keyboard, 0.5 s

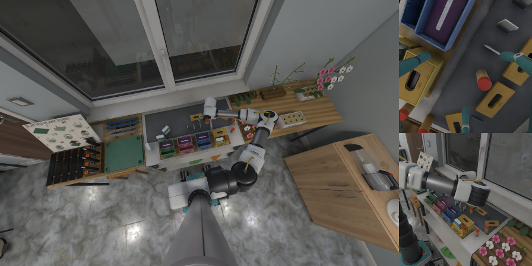R 77 1069 499, 2 100 -3, -23 4 97, 146, tips 0 -79 200, 68 40 200, -69 40 200. Base. Camera 1930, 0 93 36, 100 0 0

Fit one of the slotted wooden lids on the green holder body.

> d23 f26 w71 k3
